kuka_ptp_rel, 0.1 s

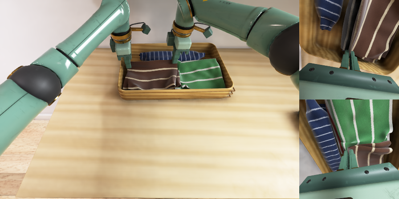R joints 102 11 -93 50 -119 97 -85, 675 -102 847, 7 5 -100, -99 -8 -7, 4. L joints 82 5 -51 54 93 -123 -6, 660 86 834, 6 -5 -100, -99 -9 -6, 4. Torso joints 213. Base. Head 0 54. Camera 196 0 1235, 58 0 -81, 0 -100 0

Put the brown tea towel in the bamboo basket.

R: PTP_REL {A1 -0.02, A2 0.06, A3 0.02, A4 0.04, A5 0.05, A6 0.00, A7 -0.04}
R: GRIP(6.1)
L: PTP_REL {A1 0.04, A2 -0.07, A3 0.04, A4 -0.22, A5 -0.04, A6 0.10, A7 -0.20}
L: GRIP(5.7)
